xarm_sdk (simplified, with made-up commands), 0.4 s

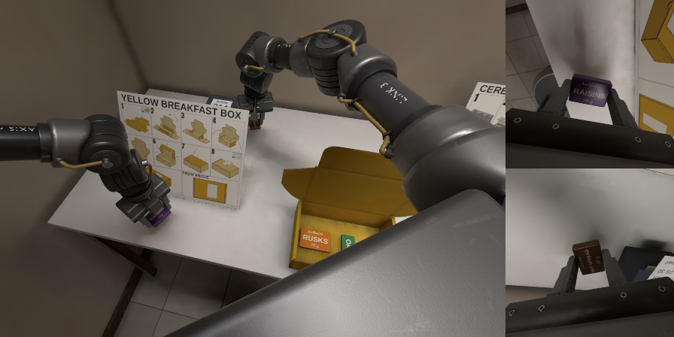R 699 -288 72, 17 -4 -99, 23 97 0, 39. L 478 98 69, 0 0 -100, 49 -87 0, 57. Base. Camera 116 -29 676, 53 -23 -81, -40 -92 0
right.set_servo_cartesian([699.1, -287.6, 72.1, -180.0, 9.9, 166.7])
right.set_gripper_position(299)
left.set_servo_cartesian([478.0, 97.5, 69.3, 179.8, -0.1, 29.4])
left.set_gripper_position(441)
base.move(0.0, 0.0, 0.0)

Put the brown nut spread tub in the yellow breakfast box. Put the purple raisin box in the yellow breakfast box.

right.set_servo_cartesian([700.2, -289.7, 75.6, -180.0, 9.8, 173.7])
right.set_gripper_position(284)
left.set_servo_cartesian([466.4, 98.0, 83.5, 179.9, 0.0, 36.4])
left.set_gripper_position(427)
base.move(0.1, 0.0, 0.0)
